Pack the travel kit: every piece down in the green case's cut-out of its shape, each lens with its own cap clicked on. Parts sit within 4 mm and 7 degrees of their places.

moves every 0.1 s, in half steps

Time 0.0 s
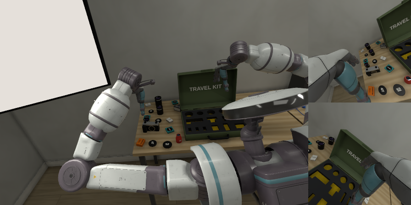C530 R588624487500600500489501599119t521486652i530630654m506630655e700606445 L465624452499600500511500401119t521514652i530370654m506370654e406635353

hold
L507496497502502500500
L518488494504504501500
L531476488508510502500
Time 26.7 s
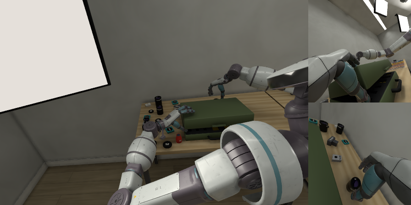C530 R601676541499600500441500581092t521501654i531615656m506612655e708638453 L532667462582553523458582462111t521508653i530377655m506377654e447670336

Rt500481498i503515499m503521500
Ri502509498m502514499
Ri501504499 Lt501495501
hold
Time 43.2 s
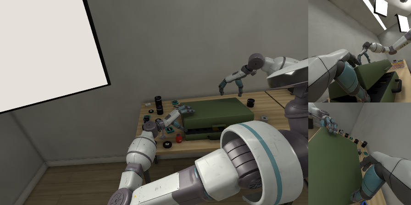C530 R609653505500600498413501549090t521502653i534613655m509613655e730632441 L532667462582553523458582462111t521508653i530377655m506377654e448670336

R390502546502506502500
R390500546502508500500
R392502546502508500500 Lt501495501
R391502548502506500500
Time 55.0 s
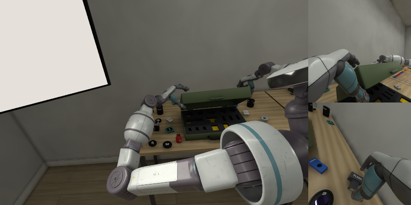C530 R663684556499600500441500581053t521507653i521608655m508554593e734637437 L531635485581558511473553419107t520505653i530377655m506377654e446660359

L503444589465482503500t503497501e535500610
R502500500 L504452595466482505500e544498618
L505460599466482507500t504499501e540474615
L503470601465482509500e536452608
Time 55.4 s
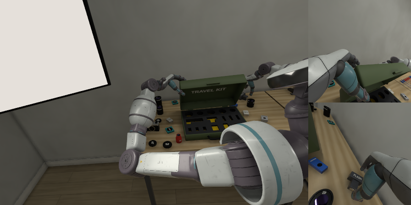C530 R663684556499600500440500580053t521507653i521608655m508554593e734637437 L531626505578562503482528406107t521504654i530377655m506377654e455658384

L500476602467482511500t503500500e537438604
L500486604467484511500e541434601
L500494602466486513500t501501500
L501502590473488512500
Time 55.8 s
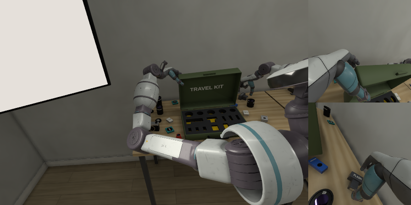C530 R663684556499600500440500580053t521507653i521608655m508554593e734637437 L531622526574567494490502401107t524505654i530377655m506377654e465645407

L500504576479488512500t499502500
L499506553484492509500t498502500
L499502534489494506500
L497502522
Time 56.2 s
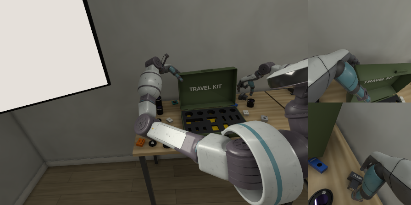C530 R663684556499600500440500580053t521507653i521608655m508554593e734637437 L531623538571570488495488401110t522507654i530377655m506377654e473637418

L497502512
L499502504500498502500
hold
hold
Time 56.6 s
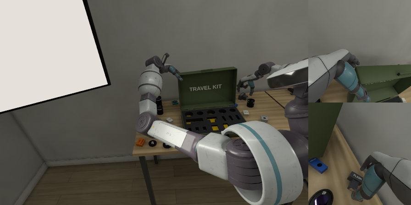C530 R663684556499600500440500580053t521507653i521608655m508554593e734637437 L531624540570570488497487401110t522507654i530377655m506377654e474636419

L499498485
L498494473
L488486479
L479476495
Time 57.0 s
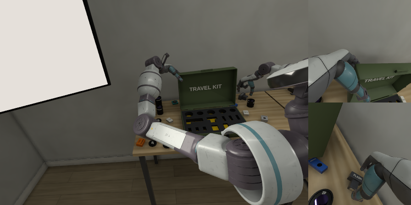C530 R663684556499600500440500580053t521507653i521608655m508554593e734637437 L530622536570571489497487401110t522507654i530377655m506377654e472636417

L470468506
L466462507
L457456499501502504500e493460503
L452458485502504509500
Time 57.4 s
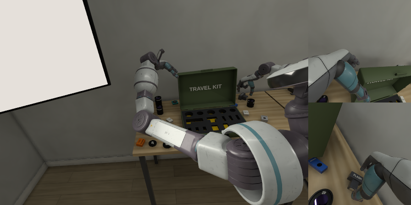C530 R663684556499600500440500580053t521507653i521608655m508554593e734637437 L522614537569571488496487401110t522507654i530377655m506377654e471630418

L443494461504504517500
L437538443505506526500
L432562436504508529500
L432564436506508528500
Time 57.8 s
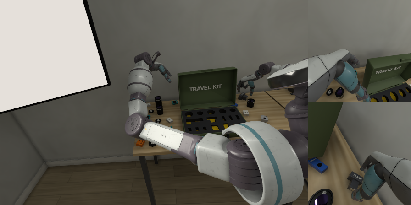C530 R663684556499600500440500580053t521507653i521608655m508554593e734637437 L508620526555582489494490401110t522507654i530377655m506377654e462630408

L436566435506508528500
L436564435506508528500e450514421
L436564435506510528500e452508420
L436566435506510528500e455508416
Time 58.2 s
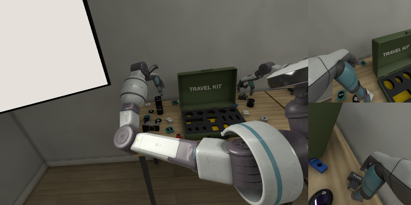C530 R663684556499600500440500580053t521507653i521608655m508554593e734637437 L493634512536593491490494401110t522507654i530377655m506377654e451634391

L436568437507508526500
L436568437507508526500
L438570437509508526500
L442572438509506526500
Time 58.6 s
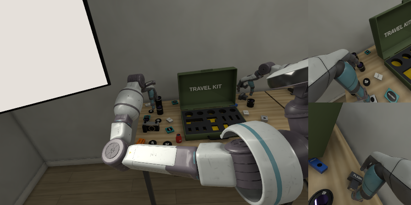C530 R663684556499600500440500580053t521507653i521608655m508554593e734637437 L478650498516599496485498401110t522507654i530377655m506377654e442636371

L447574443507506522500
L455572453506506518500
L468566468503504513500
L483558482501502506500e493494468
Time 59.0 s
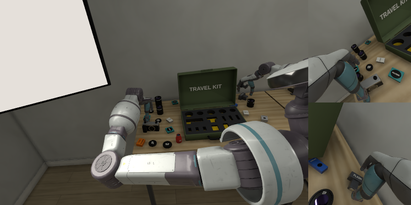C530 R663684556499600500440500580053t521507653i521608655m508554593e734637437 L468666488501600501481501402110t522507654i530377655m506377654e437635354

L493544492
L496528499500500502500
L500514500
L500506500
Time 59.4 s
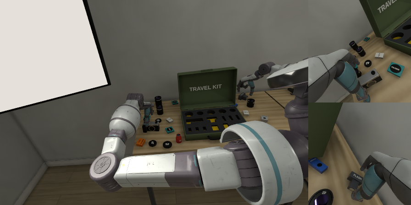C530 R663684556499600500440500580053t521507653i521608655m508554593e734637437 L467673488500600501481501402110t522507654i530377655m506377654e437635352

hold
hold
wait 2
Lt499502499i501498500m500499500
Lt500504499i502496500m501497500
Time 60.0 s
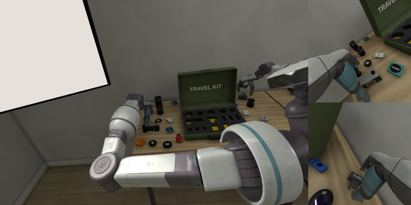C530 R663684556499600500440500580053t521507653i521608655m508554593e734637437 L467673488500600501481501402112t522508654i530375655m506376654e437635352

Lt500506498i503494499m503494500
Li503496499m503494500
Lt500503499
hold
hold
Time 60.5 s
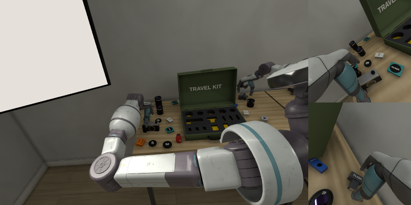C530 R663684556499600500440500580053t521507653i521608655m508554593e734637437 L467673488500600501481501402119t522514652i534370654m509370655e437635352

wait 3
L502504500t500491502i500506501m500503500
L502508500t500488502i500510501m500507500
L500508500t500486501i500512501m500510500
L500504500t500488500i500511500m500511500
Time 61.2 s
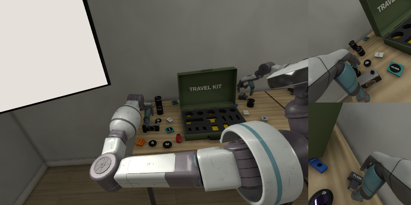C530 R663684556499600500440500580053t521507653i521608655m508554593e734637437 L467674488500600501481501402104t522502654i534380655m509376654e437635352

L502504502t500490500i500510500m500511500
L502512502t499491500i500511500m500511500
L502528502t500490500i500511500m500511500
L502540502500500498500t500489500i500511500m500511500
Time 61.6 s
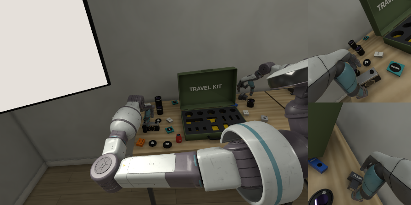C530 R663684556499600500440500580053t521507653i521608655m508554593e734637437 L467677488500600501481500402078t521491654i534394655m509390654e437636352

L502538502t500490500i500511500m500511500
L500528500t500491500i500511500m500512500
L500514500t500492500i500511500m500512500
L500506498t500492500i500505500m500511500
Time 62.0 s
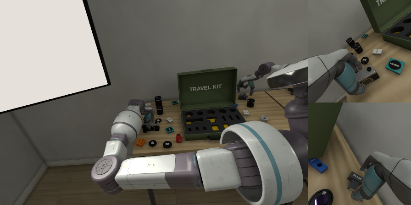C530 R663684556499600500440500580053t521507653i521608655m508554593e734637437 L467683488501600501481501402053t521479654i534407655m509404655e437638352

Lt500498500i500504500m500505500
L500500500t500497500m500503500
Li500502500
Lt501490498i500506499m500505499
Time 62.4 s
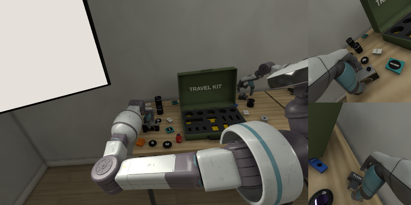C530 R663684556499600500440500580053t521507653i521608655m508554593e734637437 L467683488501600501481501402044t521475654i534411655m509410654e437638352

Lt500498500i500502500m500503500
Lt500496500i500504500m500505500
L500502500t499498500i500504500m500504500
Lt500496500i500505500m500505500
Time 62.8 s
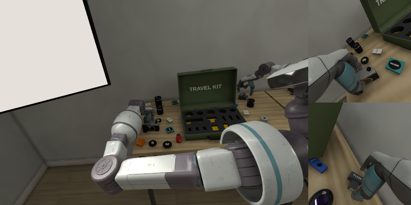C530 R663684556499600500440500580053t521507653i521608655m508554593e734637437 L467684488501600501481501402034t522470653i534416655m509416654e437638352

Lt500496500i500505500m500505500
Lt500495499i500502499m500502499
Lt501483496i499507498m500506498
Lt503473491i498511496m500510495
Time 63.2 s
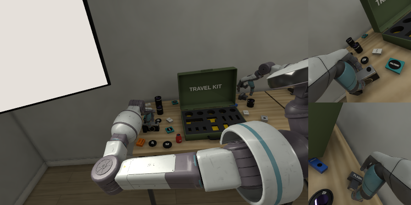C530 R663684556499600500440500580053t521507653i521608655m508554593e734637437 L467684488501600501481501402030t521468653i534418654m509418654e437638352

Lt503472491i498513496m499512495
Lt503472491i498515496m499513495
hold
L502492500
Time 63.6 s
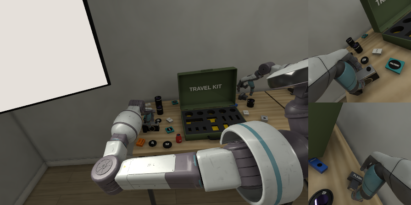C530 R663684556499600500440500580053t521507653i521608655m508554593e734637437 L467684488501600501481501402028t522467653i533418654m509418654e437638352

L502480500
L510460500
L523444499502498500500
L549438500
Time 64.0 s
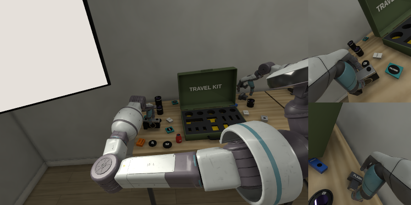C530 R663684556499600500440500580053t521507653i521608655m508554593e734637437 L471675488500600502482502402028t521467653i533418655m509418654e437637352

L578446499500496500500e505496526
L602456500498494500500e508500539
L615464498498494500500
L621470498500494500500
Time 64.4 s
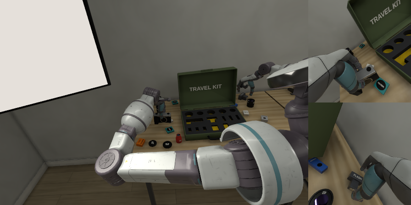C530 R663684556499600500440500580053t521507653i521608655m508554593e734637437 L494666488500600501486501401028t521467653i533418655m509418654e439637360

L621474498500494500500
L621478498500494500500
L621478498500494500500
L621480498498494500500e537520582
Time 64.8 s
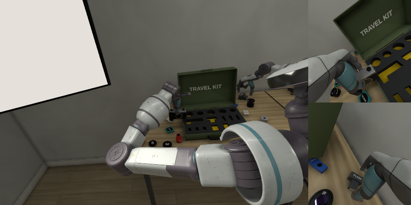C530 R663684556499600500440500580053t521507653i521608655m508554593e734637437 L520662487500600502491502400028t521467653i533418655m509418654e445643374

L619484497498494500500e543516585
L607496499500494502500e543518577
L588508499500496500500
L564520498500498500500
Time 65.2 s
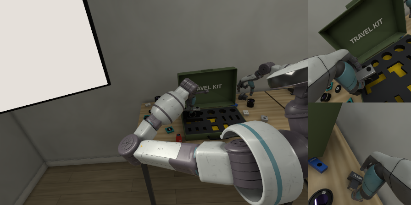C530 R663684556499600500440500580053t521507653i521608655m508554593e734637437 L542662487500600501495501400028t522467653i533418655m509418654e454647391

L539530498
L517530498
L504524499
L500514500
